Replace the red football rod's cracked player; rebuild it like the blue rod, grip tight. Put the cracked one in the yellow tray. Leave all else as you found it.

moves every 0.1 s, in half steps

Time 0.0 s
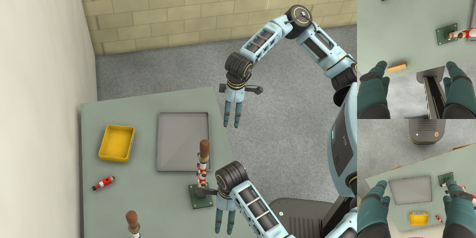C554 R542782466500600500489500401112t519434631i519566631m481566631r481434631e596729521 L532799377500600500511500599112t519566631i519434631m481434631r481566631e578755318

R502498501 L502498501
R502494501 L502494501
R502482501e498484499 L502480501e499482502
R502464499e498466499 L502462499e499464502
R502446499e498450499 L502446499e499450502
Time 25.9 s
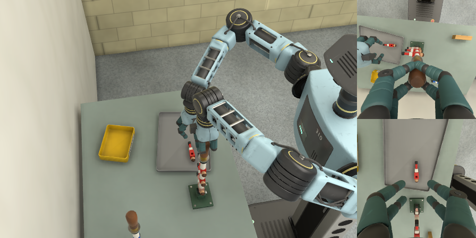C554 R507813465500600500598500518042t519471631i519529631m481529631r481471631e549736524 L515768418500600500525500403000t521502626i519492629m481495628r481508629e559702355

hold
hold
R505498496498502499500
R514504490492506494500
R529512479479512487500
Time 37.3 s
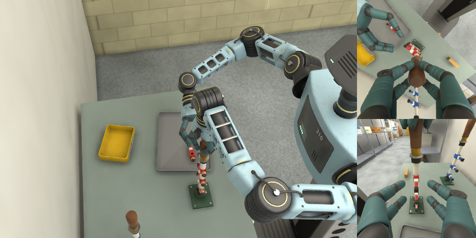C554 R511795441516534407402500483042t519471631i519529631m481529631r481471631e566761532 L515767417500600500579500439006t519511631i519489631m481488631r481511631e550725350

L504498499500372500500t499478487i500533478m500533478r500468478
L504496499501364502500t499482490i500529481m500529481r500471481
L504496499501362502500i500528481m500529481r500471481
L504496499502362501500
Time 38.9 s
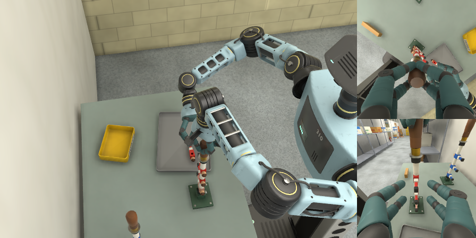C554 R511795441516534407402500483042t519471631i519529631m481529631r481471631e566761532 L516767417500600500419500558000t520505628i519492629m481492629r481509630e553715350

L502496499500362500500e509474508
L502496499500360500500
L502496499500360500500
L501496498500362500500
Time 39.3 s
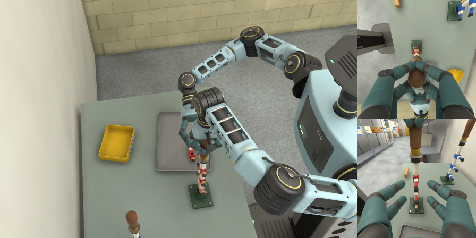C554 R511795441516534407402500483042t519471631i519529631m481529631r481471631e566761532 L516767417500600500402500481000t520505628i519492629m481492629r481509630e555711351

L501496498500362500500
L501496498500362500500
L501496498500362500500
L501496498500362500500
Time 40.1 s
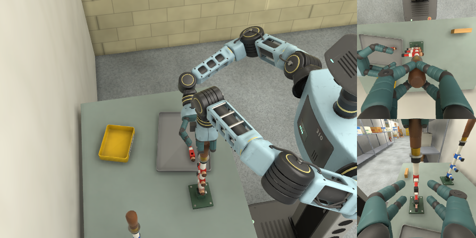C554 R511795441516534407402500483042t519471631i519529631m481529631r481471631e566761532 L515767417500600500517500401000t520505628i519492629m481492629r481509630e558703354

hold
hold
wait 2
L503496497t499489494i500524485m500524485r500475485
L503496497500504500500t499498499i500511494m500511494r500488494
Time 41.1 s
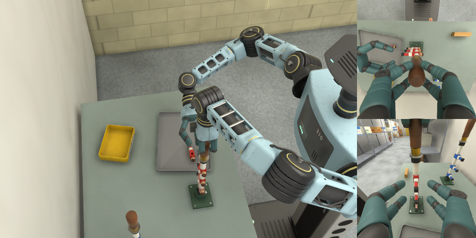C554 R511795441516534407402500483042t519471631i519529631m481529631r481471631e566761532 L515767417500600500515500401017t520517631i519484631m481484631r481516631e558703354

L501500498500586500500t499503500i500496500m500496500r500504500
L501500498498610501500t499499500m500499500r500501500
L502498499500626500500i500501500m500501500r500499500
L504498499500634500500
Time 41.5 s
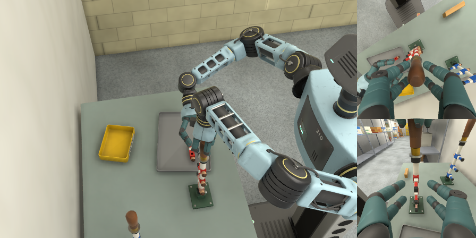C554 R511795441516534407402500483042t519471631i519529631m481529631r481471631e566761532 L515767417500600500459500409024t519520631i519480631m481480631r481520631e557707353

L503500497500636500500i500501500m500501500r500499500
L503500497501638502500e491520497
L504500499501638502500
L504498499500636500500
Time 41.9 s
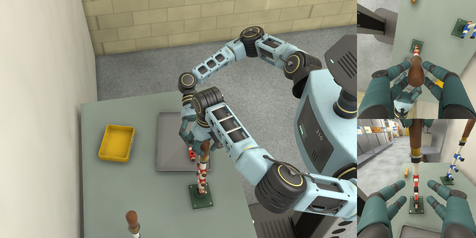C554 R511795441516534407402500483042t519471631i519529631m481529631r481471631e566761532 L515767417500600500406500466023t518519631i519481631m481480631r481519631e555710351

L504498499498636501500
L501498498500636500500
L503500497501638502500
L503500497501636502500
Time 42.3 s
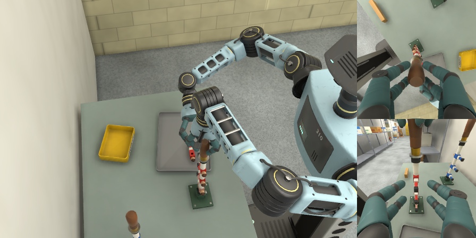C554 R511795441516534407402500483042t519471631i519529631m481529631r481471631e566761532 L515767417500600500410500544023t518519631i519481631m481480631r481519631e553714351

L504500499501636502500
L502498499500636500500
L502498499500638500500
L503498497500638500500
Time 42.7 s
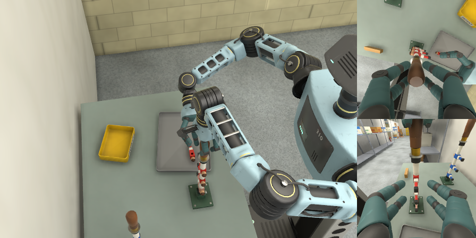C554 R511795441516534407402500483042t519471631i519529631m481529631r481471631e566761532 L515767417500600500469500595023t518519631i519481631m481480631r481519631e552717350

L503500497501636502500
L503500497501636502500
L504500499500636500500
L502498499500638500500e497508505
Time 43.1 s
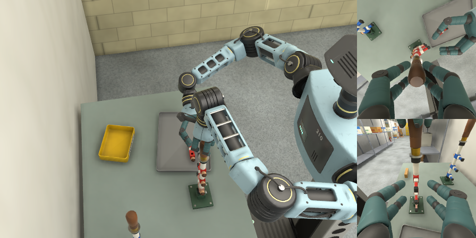C554 R511795441516534407402500483042t519471631i519529631m481529631r481471631e566761532 L515767417500600500547500588023t518519631i519481631m481480631r481519631e551720350

L502498499500638500500
L504498499501638502500
L503500497501636502500
L503500497500636500500
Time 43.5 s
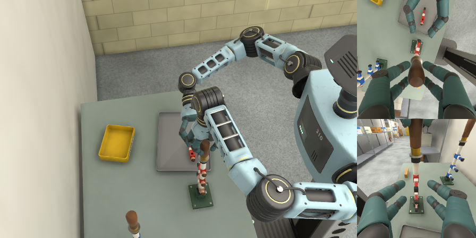C554 R511795441516534407402500483042t519471631i519529631m481529631r481471631e566761532 L515767417500600500596500528023t518519631i519481631m481480631r481519631e551722350

L503500497500636500500
L502498499500636500500
L502500499500636500500
L502498499500630500500
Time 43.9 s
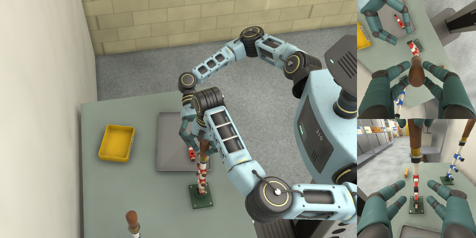C554 R511795441516534407402500483042t519471631i519529631m481529631r481471631e566761532 L515767417500600500587500451023t518519631i519481631m481480631r481519631e551724350

L503500497500594500500
hold
hold
hold
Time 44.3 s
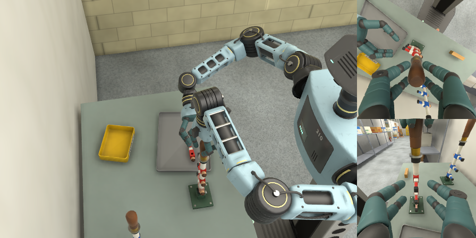C554 R511795441516534407402500483042t519471631i519529631m481529631r481471631e566761532 L515767417500600500560500420023t518519631i519481631m481480631r481519631e550725350

hold
hold
Lt500495500i500505500m500505500r500495500
L504498499501498502500
L504498499501494502500t500495500i500505500m500505500r500495500
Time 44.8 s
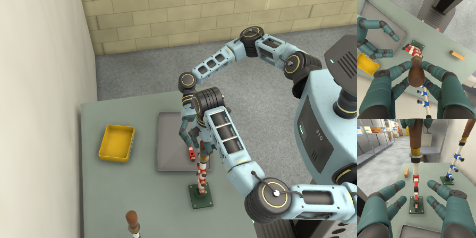C554 R511795441516534407402500483042t519471631i519529631m481529631r481471631e566761532 L515767417500600500560500420016t518516631i519484631m481483631r481516631e550725350

L502498499500488500500t500495500i500505500m500505500r500495500
L501498498500474500500t500495500i500505500m500505500r500495500
L501498498500454500500t500499500i500501500m500502500r500499500
L504500499500422500500t500488494i500517492m500518492r500482492
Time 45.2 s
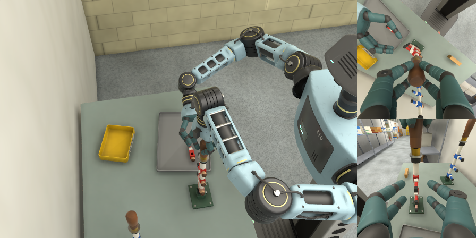C554 R511795441516534407402500483042t519471631i519529631m481529631r481471631e566761532 L515767417500600500574500433009t519513632i519487631m481487632r481513631e550725350

L504500499500392500500t500478487i500530481m500532480r500469481
L503500497500372500500t500478487i500532479m500533478r500467479
L504496499500364500500i500529481m500530480
L504496499500362500500t499482491e504482501
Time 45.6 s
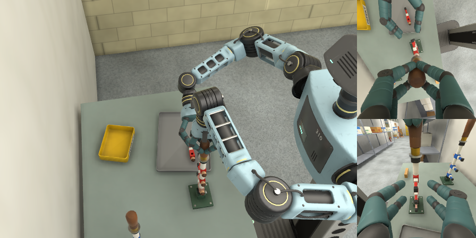C554 R511795441516534407402500483042t519471631i519529631m481529631r481471631e566761532 L515767417500600500600500499000t520506628i519492629m481492629r481508629e551724350

L504496499501362502500t498482490i500530480m500530480r500470480
L504496499501362502500
L504496499500362500500t498485492i500529482m500528481r500471481
L504496499502360499500t498487493i500526484m500526483r500473483
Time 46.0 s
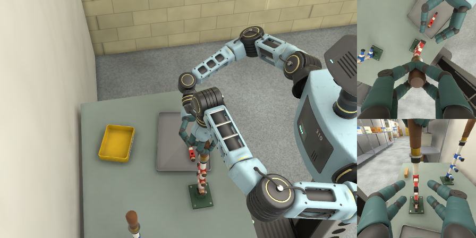C554 R511795441516534407402500483042t519471631i519529631m481529631r481471631e566761532 L515767417500600500570500571000t521503628i519492629m481493629r481509630e551721350

L504496499502360499500t498488494i500525486m500525485r500474485
L504496499501360502500t498489495i500523487m500523487r500476487
L504496501500362500500t498490495i500522488m500521488r500477487
L502496501500362500500t498491496i500520490m500520490r500479489
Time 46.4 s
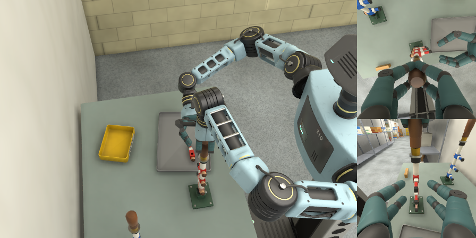C554 R511795441516534407402500483042t519471631i519529631m481529631r481471631e566761532 L515767417500600500496500600000t521504628i519491629m481492630r481509630e552719350

L502498499500362500500t498493497i500518491m500518491r500481491
L502498499500362500500t498494497i500516492m500516492r500483492
L502498499500362500500t498495498i500514494m500514493r500485493e507478504
L502498499500360500500t498497498i500512495m500512494r500487494
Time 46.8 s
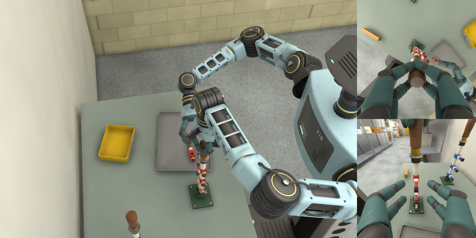C554 R511795441516534407402500483042t519471631i519529631m481529631r481471631e566761532 L516767417500600500425500566000t521504629i519491630m481492630r481509630e553716350

L502498499500360500500t498498499i500510496m500510495r500489495
L502498499500360500500t498499499i500509496m500509496r500491496
L502498499500362500500t498499500i500508497m500508497
L501498498500362500500
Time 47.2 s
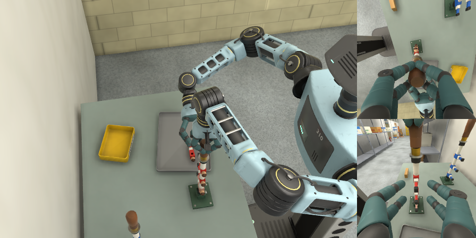C554 R511795441516534407402500483042t519471631i519529631m481529631r481471631e566761532 L516767417500600500400500491000t521505629i519491630m481492630r481510630e554712351

L501498498500362500500t498498499i500509496m500509496r500490496
L501498498500362500500
L501500498500362500500t498499500i500508497m500508497r500491497
L501500498500360500500i500507498m500507497r500492497
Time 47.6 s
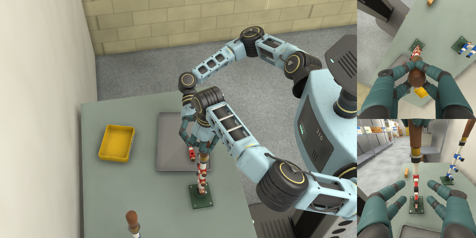C554 R511795441516534407402500483042t519471631i519529631m481529631r481471631e566761532 L516767417500600500437500422000t521505629i519491630m481492630r481510631e556709352

L501498498500360500500e513472515
L501500498500360500500t498500500i500506498m500506497
L501500498500370500500t498501500i500505498m500505498r500494498
L503500495500406500500t498502501i500503499m500503499r500495499
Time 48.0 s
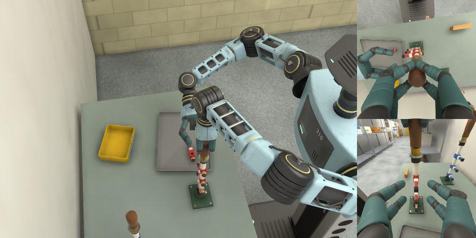C554 R511795441516534407402500483042t519471631i519529631m481529631r481471631e566761531 L515767418500600500511500401000t521505629i519491630m481491631r481510631e558704354

Lt498502501r500496499
Lt498502501i500502499m500502499
L503500497t498503501r500497499
Li500501499m500502499r500498499
Li500501500m500501500
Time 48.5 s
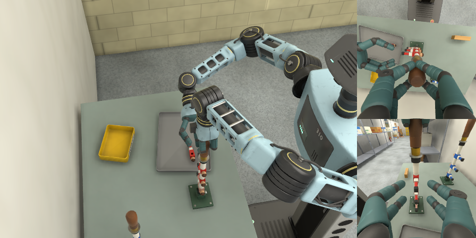C554 R511795441516534407402500483042t519471631i519529631m481529631r481471631e566761531 L515767418500600500525500403000t521505629i519490631m481491631r481510631e559703354

Lt499504501r500499499
L503498497500504500500t499508502i500497501m500496500r500503500
L503498497500508500500t499512502i500492500m500492500r500507500
L503498495500512500500t499513502i500491500m500490500r500508500
L505498496500526500500t498510501i500492500m500492500r500508500
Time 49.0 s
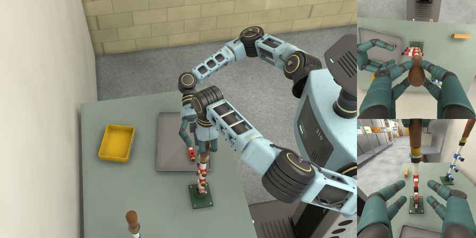C554 R511795441516534407402500483042t519471631i519529631m481529631r481471631e566761532 L515767417500600500521500402018t520517631i519483631m481483631r481517631e559703354

L504500499500544500500t498505500i500496500m500496500
L504500499500570500500t499501500i500499500r500502500
L502500499500600500500
L501498498500622500500r500499500
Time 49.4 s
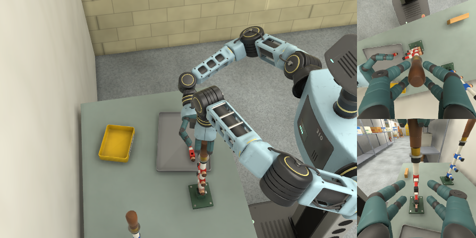C554 R511795441516534407402500483042t519471631i519529631m481529631r481471631e566761532 L515767417500600500477500403023t519519631i519481631m481481631r481520631e557705353

L503500497500632500500
L503498497500634500500
L504500499500636500500
L504500499500636500500
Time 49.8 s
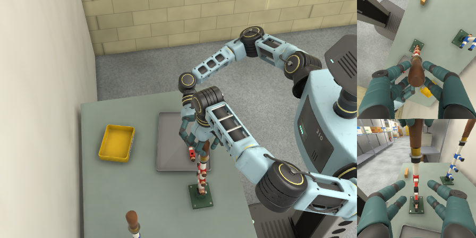C554 R511795441516534407402500483042t519471631i519529631m481529631r481471631e566761532 L515767417500600500415500448022t519519631i519481631m481481631r481519631e555709352

L502500499501638502500
L502498499501638502500
L503498497500636500500
L503498497500636500500
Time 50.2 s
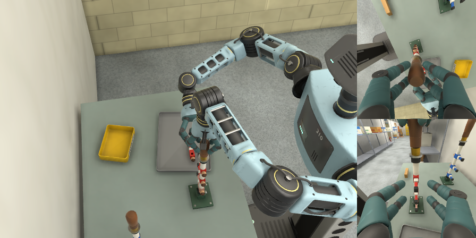C554 R511795441516534407402500483042t519471631i519529631m481529631r481471631e566761532 L515767417500600500403500525022t519519631i519481631m481481631r481519631e554713351

L503500497500636500500
L504500499501638502500
L504500499501636502500e494514502
L504498499501636502500
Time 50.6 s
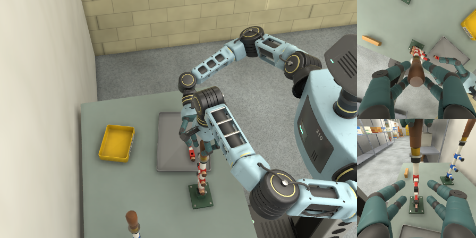C554 R511795441516534407402500483042t519471631i519529631m481529631r481471631e566761532 L515767417500600500450500587022t519519631i519481631m481481631r481519631e553717350

L503498497500636500500
L501500498500638500500
L501500498500638500500
L501500498500638500500
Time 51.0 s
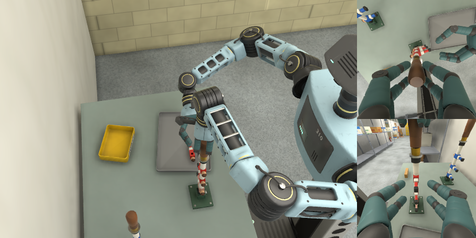C554 R511795441516534407402500483042t519471631i519529631m481529631r481471631e566761532 L515767417500600500528500596022t519519631i519481631m481481631r481519631e552719350

L504498499501636502500
L504498499501636502500
L504498499500636500500
L503500497500638500500
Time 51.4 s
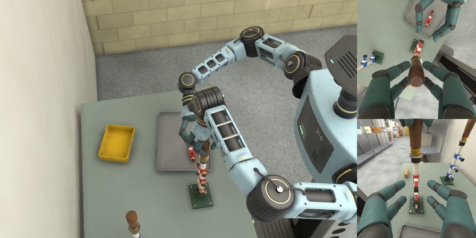C554 R511795441516534407402500483042t519471631i519529631m481529631r481471631e566761532 L515767417500600500588500547022t519519631i519481631m481481631r481519631e551722350

L501500498500638500500
L501500498500636500500
L501500498500636500500
L504498499501636502500
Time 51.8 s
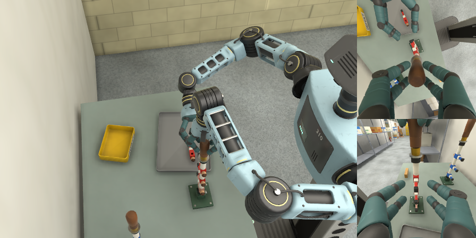C554 R511795441516534407402500483042t519471631i519529631m481529631r481471631e566761532 L515767417500600500598500479022t519519631i519481631m481481631r481519631e551724350

L504498499501638502500
L504498499500614500500
L503500497500570500500
hold
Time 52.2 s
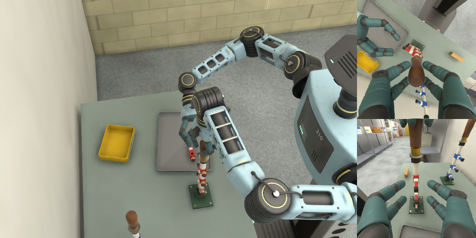C554 R511795441516534407402500483042t519471631i519529631m481529631r481471631e566761532 L515767417500600500562500421022t519519631i519481631m481481631r481519631e550726350

hold
L502498499500502500500
hold
hold
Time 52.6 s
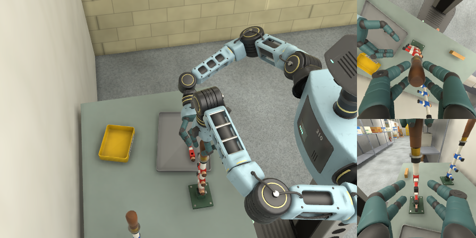C554 R511795441516534407402500483042t519471631i519529631m481529631r481471631e566761532 L515767417500600500560500420022t519519631i519481631m481481631r481519631e550726350

Lt500495500i500505500m500505500r500495500
L503500497500498500500
L503500497500494500500t500495500i500505500m500505500r500495500
L503500497500488500500t500495500i500505500m500505500r500495500
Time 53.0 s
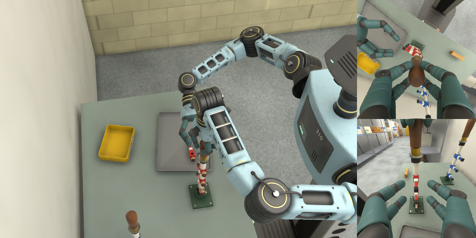C554 R511795441516534407402500483042t519471631i519529631m481529631r481471631e566761532 L515767417500600500561500421014t519515631i519485631m481485631r481515631e550726350

L504498499500472500500t500495500i500505500m500505500r500495500
L504498499500454500500t500494498i500508497m500508497r500492497
L504498499500422500500t500484491i500525486m500525486r500476486e502488501
L504498499500392500500t500479487i500531479m500532479r500469479
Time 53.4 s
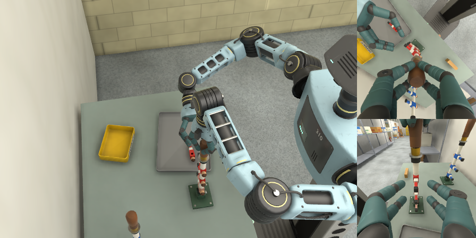C554 R511795441516534407402500483042t519471631i519529631m481529631r481471631e566761532 L515767417500600500583500444002t520508629i519491630m481490630r481510630e550725350

L504496499500372500500t499486493i500522488m500522488r500478488
L503496497500364500500t499488494i500523486m500524486r500475486
L504496499501362502500t498486492i500528482m500529481r500471481
L504496499501362502500t498484490i500531479m500531478r500468478
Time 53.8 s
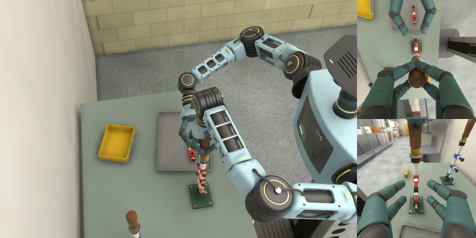C554 R511795441516534407402500483042t519471631i519529631m481529631r481471631e566761532 L515767417500600500598500519000t520505628i519492629m481491629r481510630e551723350

L504496499501362502500i500530479m500530479
L504496499500362500500t498485491i500529480r500469479
L504496499502362499500m500529480
L504496499502362499500
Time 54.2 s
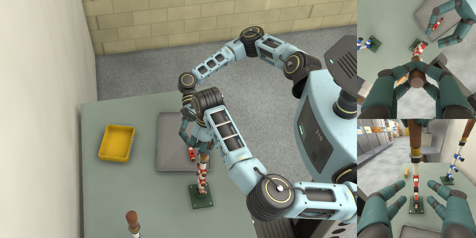C554 R511795441516534407402500483042t519471631i519529631m481529631r481471631e566761532 L515767417500600500554500584000t520505627i519492629m481492629r481509629e551721350

L504496499501360502500
L504496499500360500500e507476502
L504496501500362500500
L502496499501362502500
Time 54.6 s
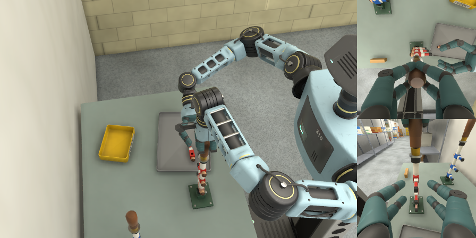C554 R511795441516534407402500483042t519471631i519529631m481529631r481471631e566761532 L515767417501600500476500597000t520505627i519492629m481492629r481509629e552718350

L502496499501362502500
L502496499500360500500
L502496499500360500500
L502496499500362500500
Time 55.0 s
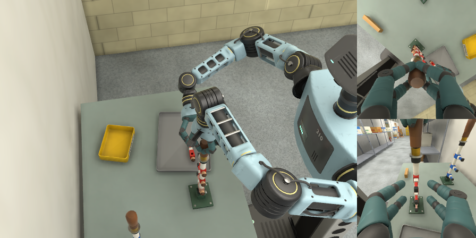C554 R511795441516534407402500483042t519471631i519529631m481529631r481471631e566761532 L516767417500600500413500550000t520505627i519492629m481492629r481509629e553715350

L502496499500362500500
L502496499500362500500
L502496499500362500500
L501496498500362500500
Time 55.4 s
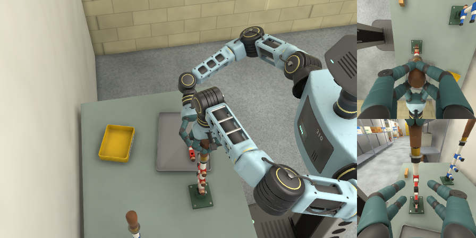C554 R511795441516534407402500483042t519471631i519529631m481529631r481471631e566761532 L516767417500600500404500472000t520505627i519492629m481492629r481509629e554712351

L501496498500360500500
L501496498500360500500
L501496498500362500500
L501496498500362500500
